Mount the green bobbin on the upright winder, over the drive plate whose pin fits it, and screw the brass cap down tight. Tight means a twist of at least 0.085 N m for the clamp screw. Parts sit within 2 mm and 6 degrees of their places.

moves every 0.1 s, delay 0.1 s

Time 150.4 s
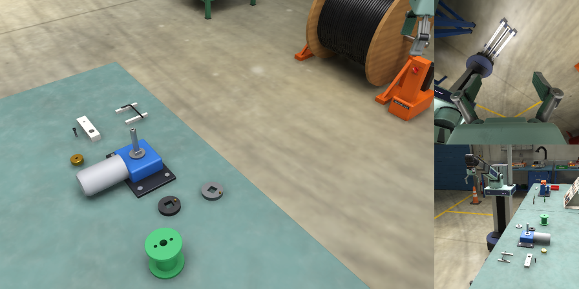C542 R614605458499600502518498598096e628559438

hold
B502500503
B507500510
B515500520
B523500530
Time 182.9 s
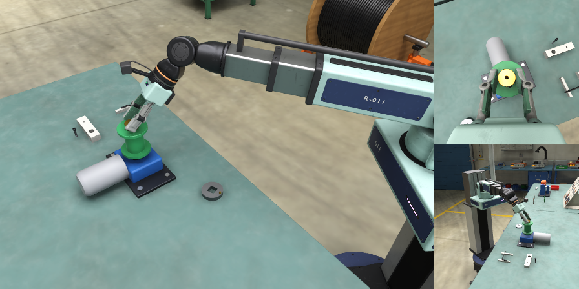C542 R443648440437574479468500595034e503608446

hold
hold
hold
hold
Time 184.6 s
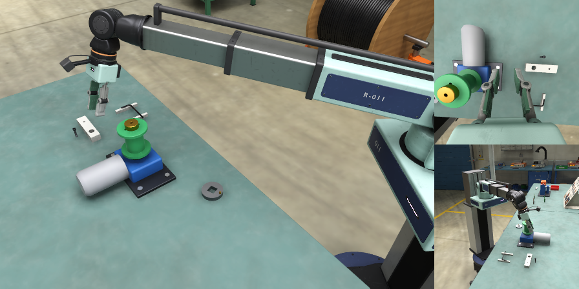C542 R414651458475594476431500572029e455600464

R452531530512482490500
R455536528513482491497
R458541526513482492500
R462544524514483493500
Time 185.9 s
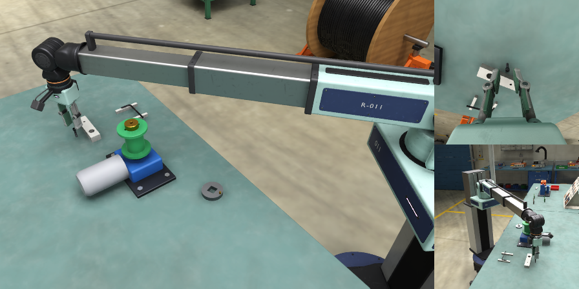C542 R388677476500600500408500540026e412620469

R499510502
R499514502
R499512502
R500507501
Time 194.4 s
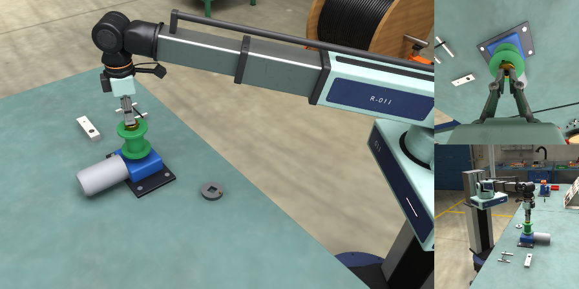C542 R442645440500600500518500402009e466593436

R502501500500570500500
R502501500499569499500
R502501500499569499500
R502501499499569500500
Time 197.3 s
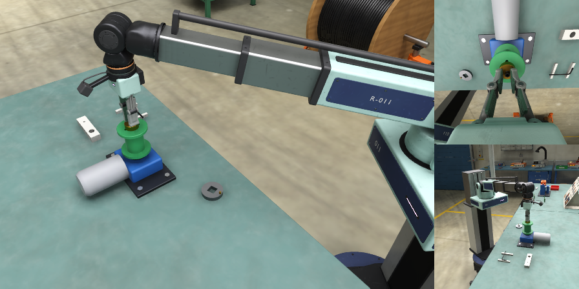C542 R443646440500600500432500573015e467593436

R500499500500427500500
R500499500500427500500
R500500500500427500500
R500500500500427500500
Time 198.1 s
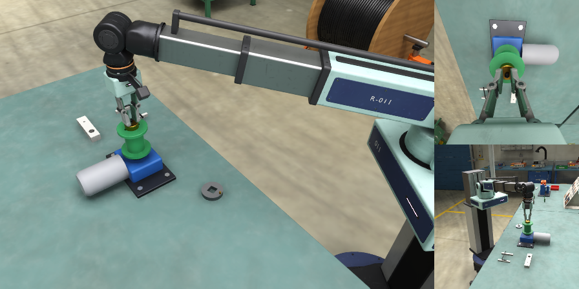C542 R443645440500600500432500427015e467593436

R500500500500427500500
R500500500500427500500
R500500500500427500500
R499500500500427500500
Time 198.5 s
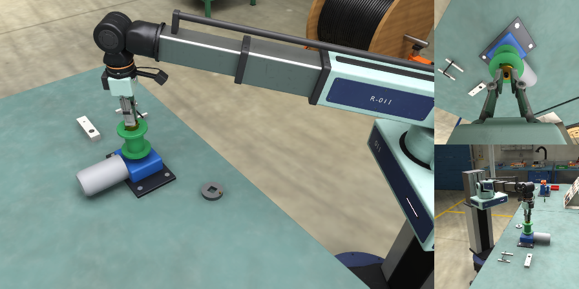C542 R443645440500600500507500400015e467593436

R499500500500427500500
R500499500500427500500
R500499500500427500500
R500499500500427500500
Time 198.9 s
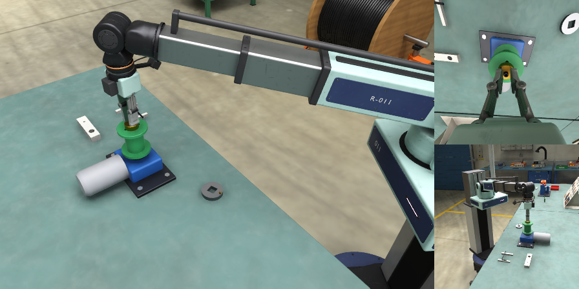C542 R443645440500600500578500437015e467593436

R500500500500427500500
R500500500500427500500
R500500500500427500500
R500500500500427500500
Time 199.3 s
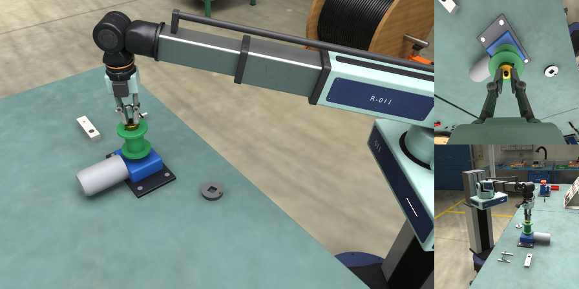C542 R443645440500600500599500514015e467593436

R500500500500427500500
R500500500500430500500
R500500500500449500500
hold
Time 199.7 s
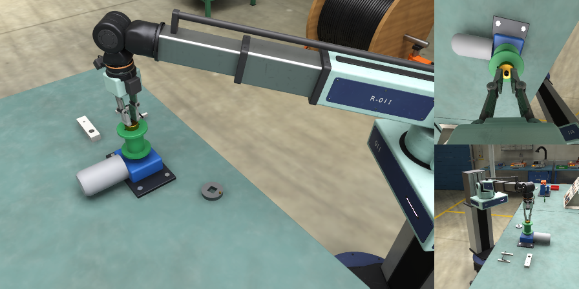C542 R443645440500600500558500581015e467593436

hold
R500500500500497500485
hold
hold
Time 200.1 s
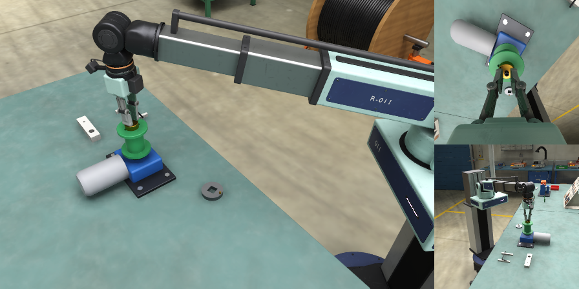C542 R443645440500600500545500589011e467593436

hold
hold
hold
R500500500500523500500
R500500500500546500500
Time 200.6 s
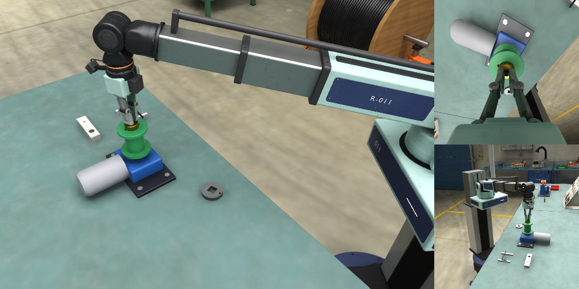C542 R443645440500600500545500589008e467593436

R500500500500564500500
R500500500500570500500
R500500500500572500500
R500500500500573500500
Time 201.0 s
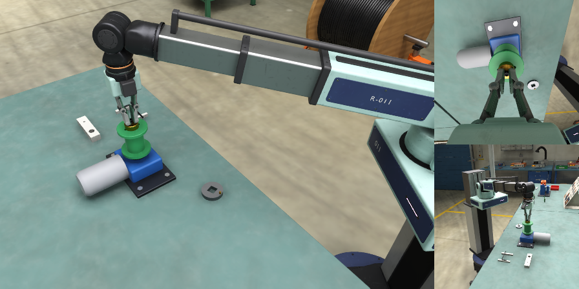C542 R443645439500600500591500541008e467593436

R500500500500574500500
R501500500500574500500
R501500500500573500500
R501500500500573500500
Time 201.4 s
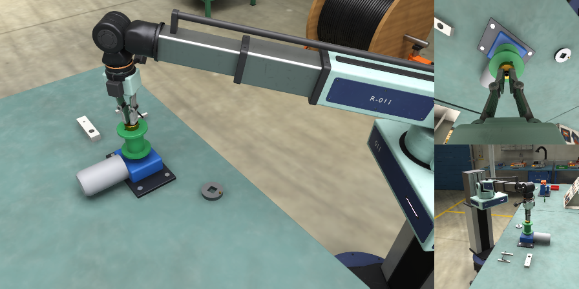C542 R442645439500600500592500460008e467593436

R501500500500573500500
R501500500500573500500
R502500500500573500500
R502500500500573499500
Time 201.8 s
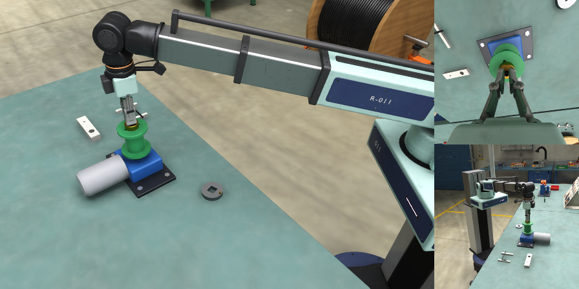C542 R442645440500600500534500406008e467593436

R502500500500573499500
R502500499499573499500
R502500499499573500500
R502500499500573500500
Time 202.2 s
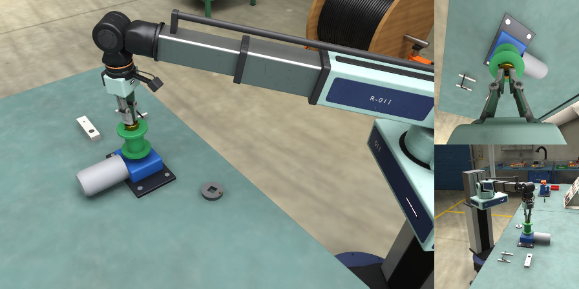C542 R442645440500600500454500411008e467593436

R502500499500573500500
R501500498500573499500
R501500498499573500500
R501500498499573500500
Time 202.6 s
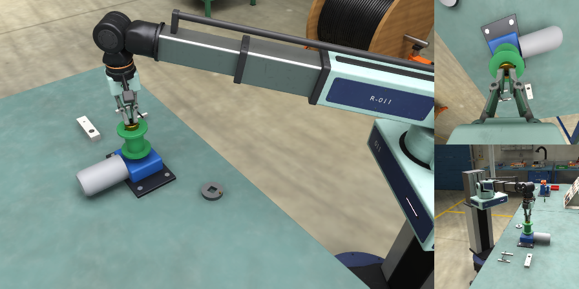C542 R442645440500600500404500473008e467593436

R501500498499573500500
R501500498499573500500
R500500498499573500500
R500500498500573500500
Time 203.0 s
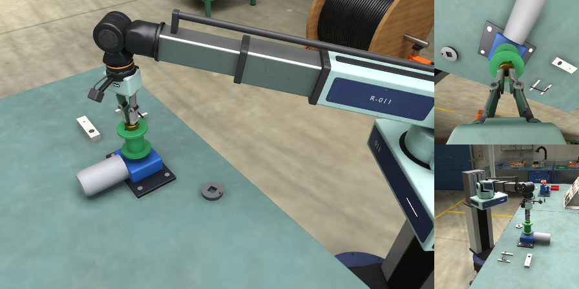C542 R443645440500600500415500553008e467593436

R500500498500573500500
R500500498500569500500
R500500499499550500500
R500500499499528500514
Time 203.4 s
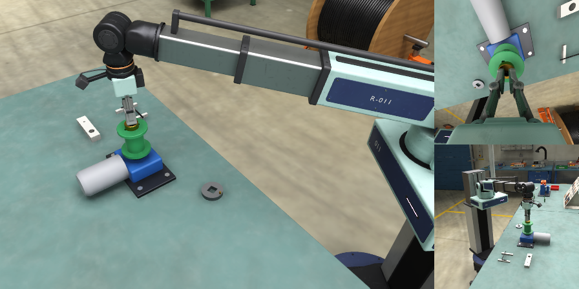C542 R443645440500600500478500598008e467593436

R500500499500511500506
hold
hold
hold
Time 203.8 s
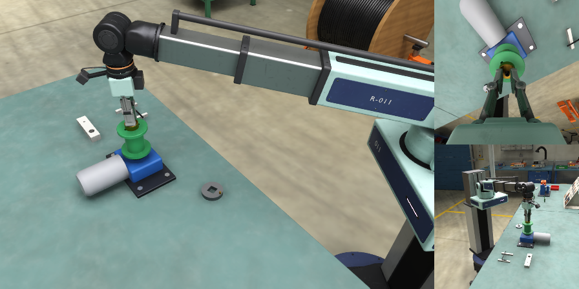C542 R443645439500600500494500600015e467593436

hold
R500500500500477500500
R500500500500454500500
R500500500500436500500
R500500500500430500500
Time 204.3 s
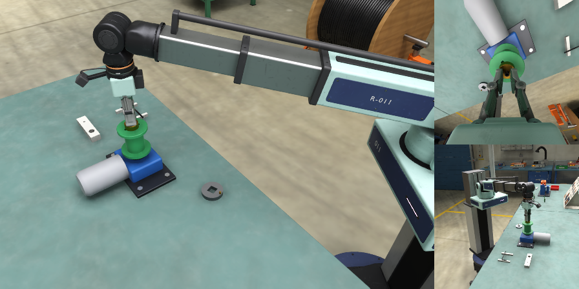C542 R443645440500600500475500597014e467593436

R500500500500428500500
R500500500500427500500
R500499500500427500500
R499499500500427500500
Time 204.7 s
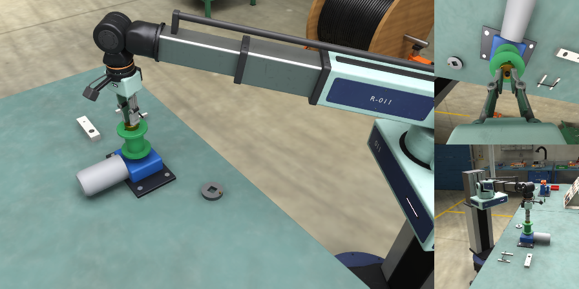C542 R443645440500600500413500550014e467593436

R499500500500427500500
R500500500500427500500
R500500500500427500500
R500500500500427500500
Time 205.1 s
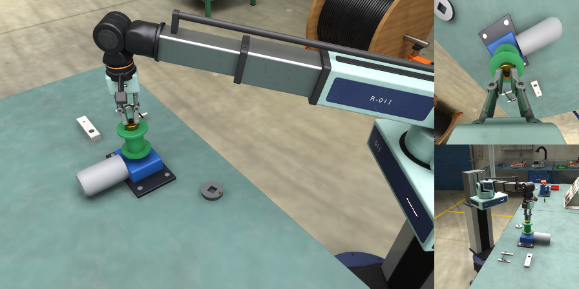C542 R443645440500600500405500470014e467593436

R500500500500427500500
R500500500500427500500
R500500500500427500500
R500500500500427500500
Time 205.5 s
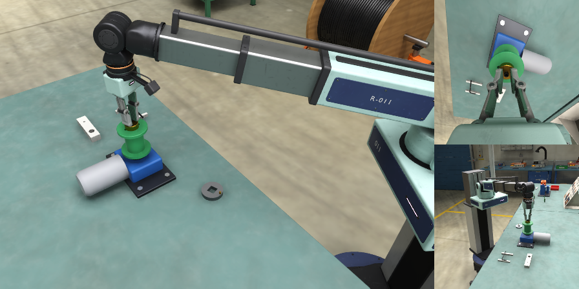C542 R443645440500600500457500410014e467593436

R500500500500427500500
R500500500500427500500
R500500500500427500500
R500500500500427500500
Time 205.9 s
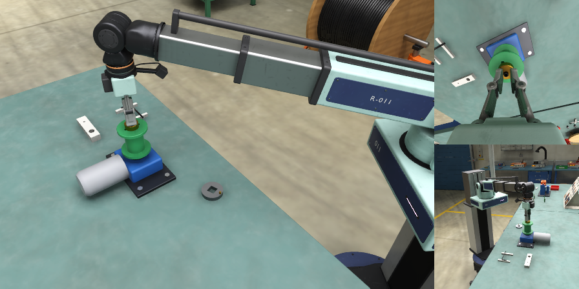C542 R443645440500600500537500407014e467593436

R500500500500427500500
R500500500500427500500
R500500500500427500500
R500500500500427501500
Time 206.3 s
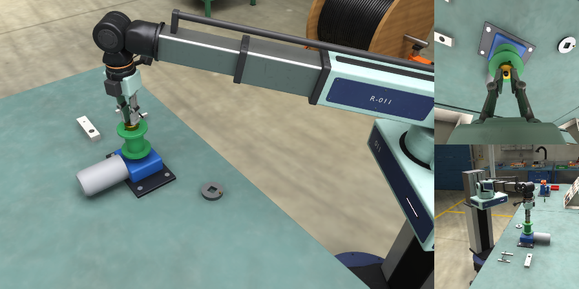C542 R443645440500600500593500463014e467593437

R500500500500427501500
R500500500500427501500
R500499500500427500500
R500500500500430500500
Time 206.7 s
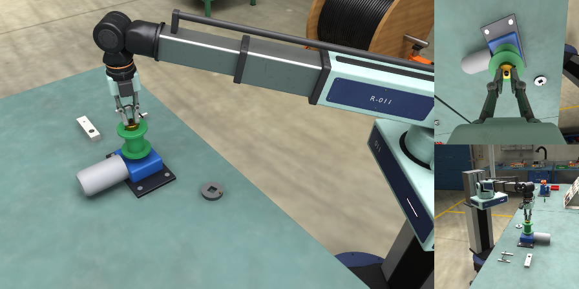C542 R443645440500600500590500543014e467593436

R500500500500449500500
hold
hold
R500500500500497500485
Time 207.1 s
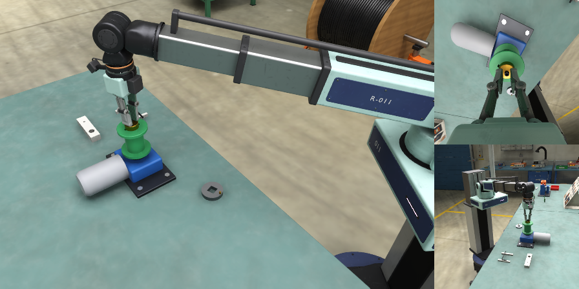C542 R443645440500600500547500588014e467593436

hold
hold
hold
hold
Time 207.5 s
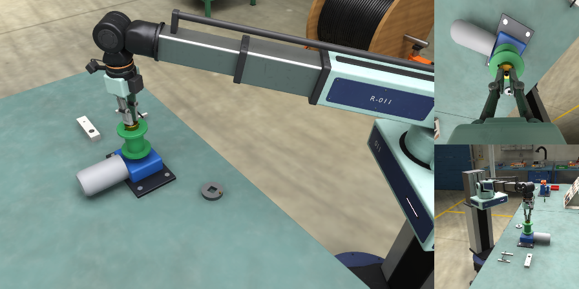C542 R443645440500600500545500589009e467593437

hold
hold
hold
R500500500500523500500
R500500500500546500500
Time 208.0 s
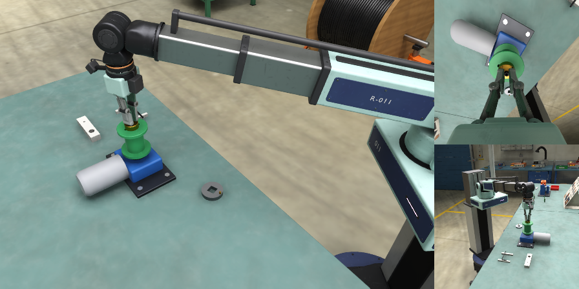C542 R443645440500600500545500589009e467593436

R500500500500564500500
R500500500500570500500
R500500500500572500500
R500500500500573500500
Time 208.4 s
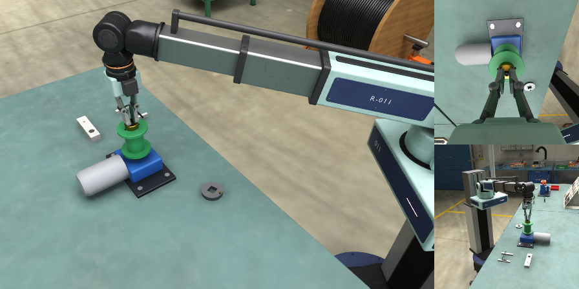C542 R443645440500600500587500550009e467593436

R500500500500573500500
R501500500500573500500
R501500500500573499500
R501500500500573499500
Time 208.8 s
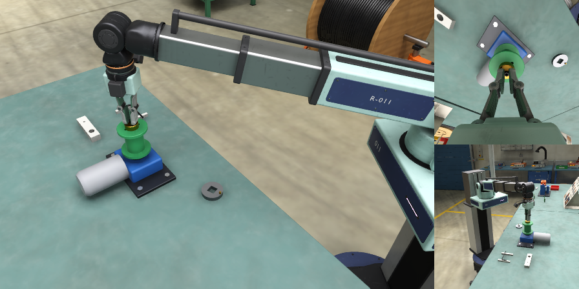C542 R442645440500600500596500470009e467593436

R501500500500573499500
R501500500500573499500
R501500500500573499500
R501500500500573499500
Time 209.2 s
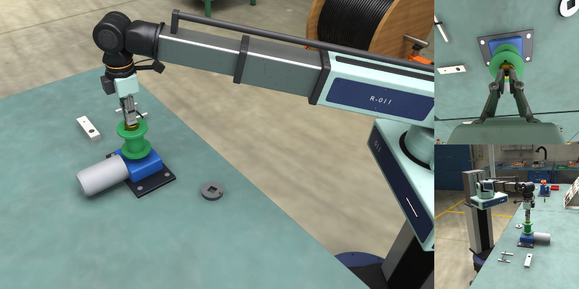C542 R442645440500600500543500410009e467593436

R501500499500573500500
R502500499500573500500
R502500499500573500500
R501500499499573500500
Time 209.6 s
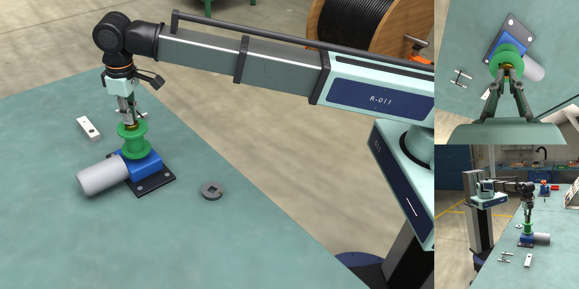C542 R442645440500600500463500407009e467593436

R501500499499573500500
R501500499499573500500
R501500499499573500500
R501500498499573500500
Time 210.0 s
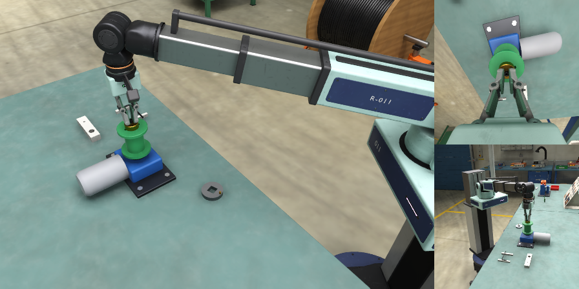C542 R442645440500600500407500463009e467593436

R501500498499573500500
R501500498500573499500
R500500498500573499500
R500500498500573500500
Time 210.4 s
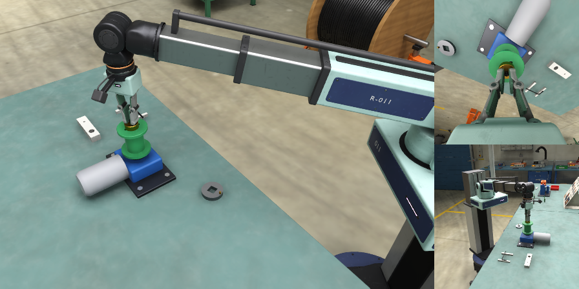C542 R443646440500600500410500543009e467593436

R500500499499573500500
R500500499499570500500
R500500499499550500500
R500500499500528500514
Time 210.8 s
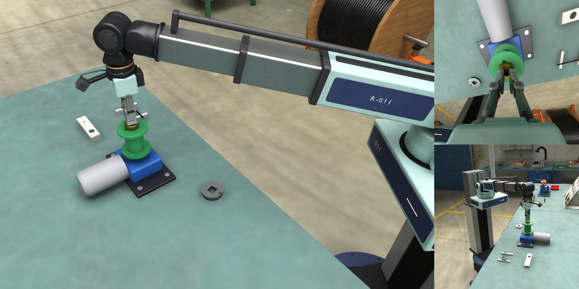C542 R443646440500600500470500595009e467593437

R500500499500511500506
hold
hold
hold
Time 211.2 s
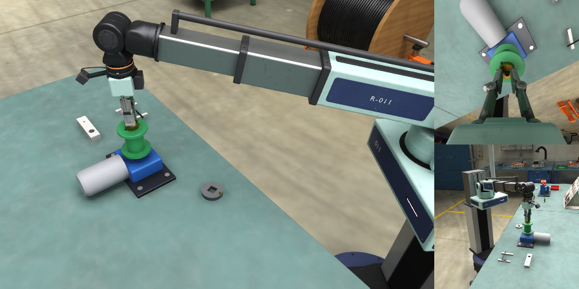C542 R443646439500600500494500600015e467593436

hold
R500500500500477500500
R500500500500454500500
R500500500500436500500
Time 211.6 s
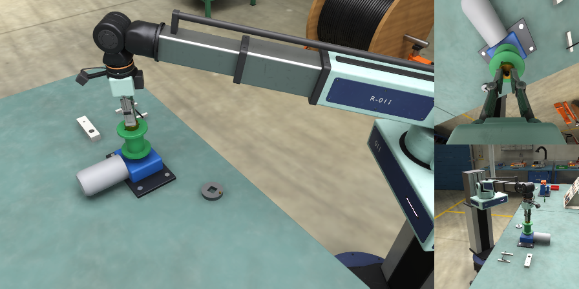C542 R443646440500600500483500599015e467593436

R500500500500429500500
R500500500500428500500
R500500500500427500500
R500500500500427500500
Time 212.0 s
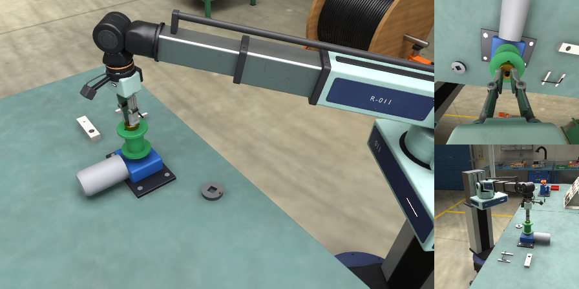C542 R443646440500600500419500558015e467593436

R500500500500427500500
R500500500500427500500
R500499500500427500500
R500499500500427500500
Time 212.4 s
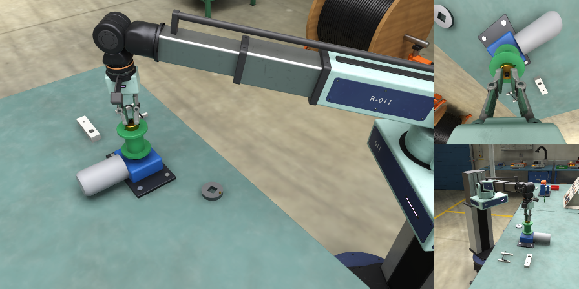C542 R443646440500600500402500480015e467593436

R500500500500427500500
R500500500500427500500
R500500500500427500500
R500500500500427500500
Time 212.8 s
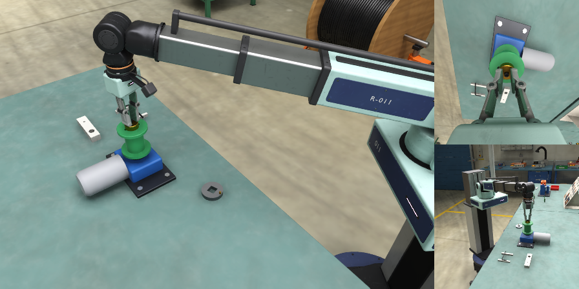C542 R443645440500600500448500415015e467593436

R500500500500427500500
R500500500500427500500
R500500500500427500500
R500500500500427500500
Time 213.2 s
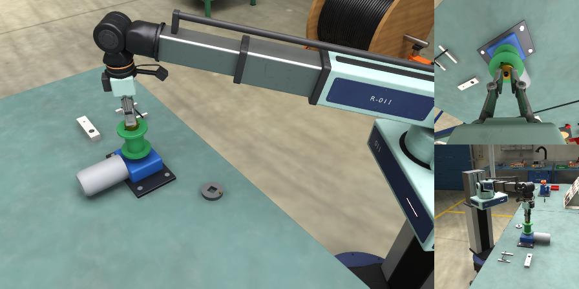C542 R443645440500600500527500404015e467593436

R500500500500427500500
R500500500500427500500
R500500500500427500500
R500500500500427500500
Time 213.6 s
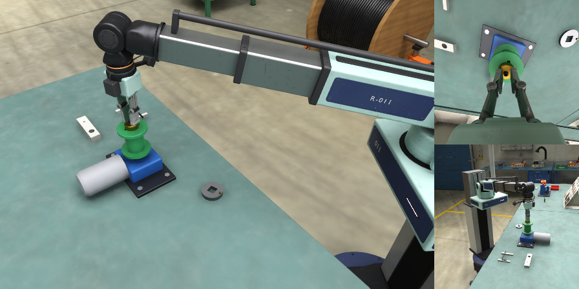C542 R443645440500600500589500454015e467593436

R500500500500427500500
R500500500500427500500
R500500500500426500500
R500500500500426500500
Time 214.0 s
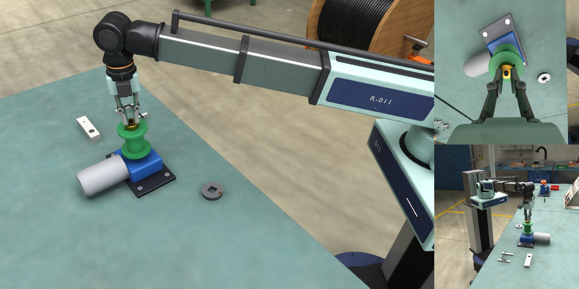C542 R443645440500600500594500534015e467593436

R500500500500430500500
R500500500500450500500
R500500500500472500500
hold
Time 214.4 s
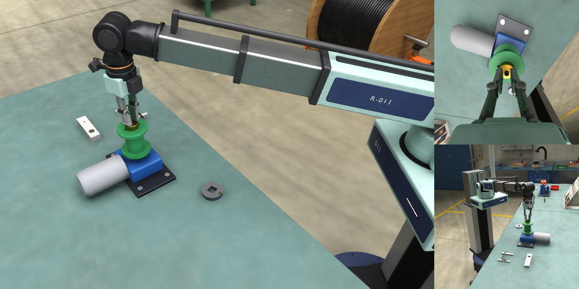C542 R443645440500600500549500587015e467593436

R500500500500497500485
hold
hold
hold
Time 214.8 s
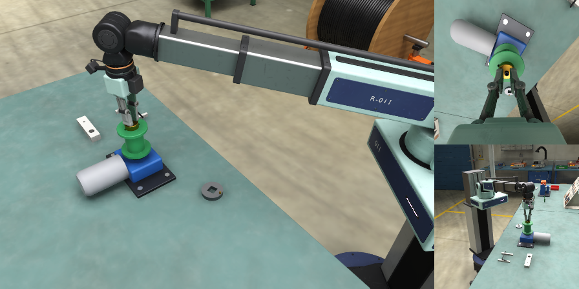C542 R443645440500600500545500589008e467593436

hold
hold
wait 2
R500500500500523500500
R500500500500546500500
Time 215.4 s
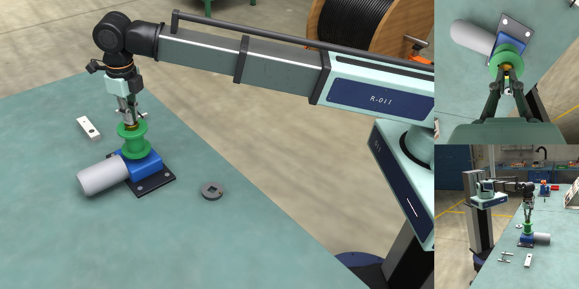C542 R443645440500600500545500589008e467593436

R500500500500564500500
R500500500500570500500
R500500500500572500500
R500500500500573500500
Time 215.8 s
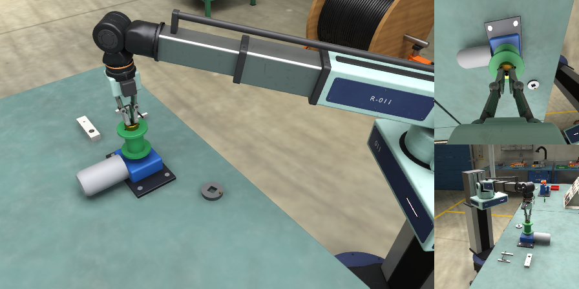C542 R443645439500600500591500541008e467593436

R500500500500573500500
R500500500500573500500
R501500500500573500500
R501500500500573499500
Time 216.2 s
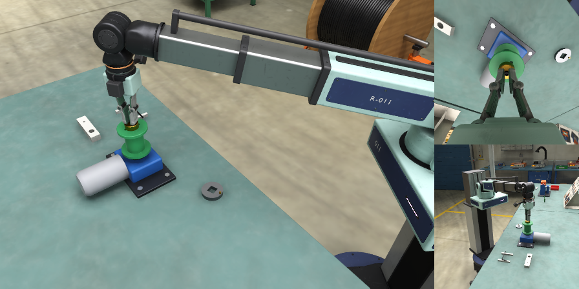C542 R442645439500600500592500461008e467593436

R501500500500573499500
R501500500500573499500
R502500500500573500500
R502500500500573500500
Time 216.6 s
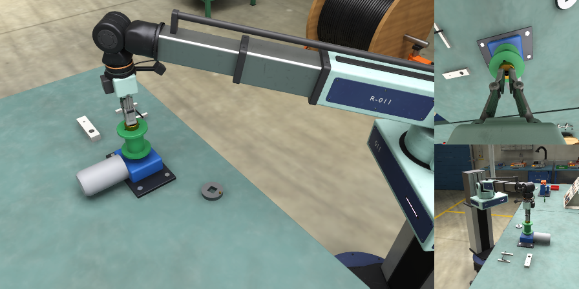C542 R442645440500600500534500406008e467593436

R502500500500573500500
R502500499499574499500
R502501499499574499500
R502501499499573499500
